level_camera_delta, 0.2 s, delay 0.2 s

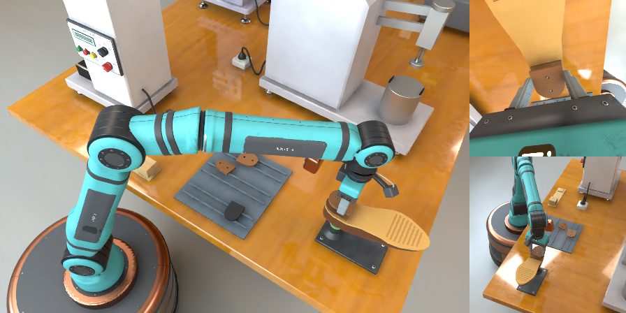R 305 823 544, 0 100 0, -56 0 -83, 60. Base. Camera 1001, 1 76 65, 100 -1 0

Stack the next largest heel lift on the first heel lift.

R500518500500500500490 B500500500
